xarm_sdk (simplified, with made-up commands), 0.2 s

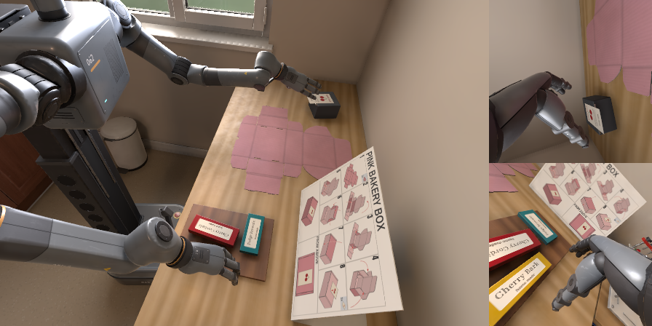R 434 -435 933, 0 0 -100, 100 0 0, 96, tips 17 -13 122, 29 106 123, 6 107 125, -18 107 121. L 767 271 1024, 53 59 -61, -76 65 -3, 96, tips 17 13 122, 29 -106 123, 6 -107 125, -18 -107 121. Base. Camera 493 -678 1605, 3 67 -74, 100 -1 3
right.set_servo_cartesian([433.6, -435.4, 932.7, -180.0, 0.0, 90.0])
right.set_gripper_position(850)
right.move_thumb(16.8, -12.7, 121.9)
right.move_index(29.1, 106.0, 123.5)
right.move_middle(5.6, 107.0, 124.6)
right.move_ring(-18.0, 106.8, 121.1)
left.set_servo_cartesian([767.5, 271.1, 1023.6, -177.6, 52.6, -129.0])
left.set_gripper_position(850)
left.move_thumb(16.9, 12.7, 121.9)
left.move_index(29.1, -106.1, 123.5)
left.move_middle(5.6, -107.0, 124.6)
left.move_ring(-18.0, -107.0, 121.0)
base.move(0.0, 0.0, 0.0)

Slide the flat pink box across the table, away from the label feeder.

right.set_servo_cartesian([433.5, -435.6, 933.0, -180.0, 0.0, 90.0])
left.set_servo_cartesian([740.5, 304.7, 994.0, -176.8, 32.9, -115.3])
left.move_thumb(16.8, 12.6, 122.0)
left.move_index(29.1, -105.9, 123.5)
left.move_middle(5.6, -106.9, 124.6)
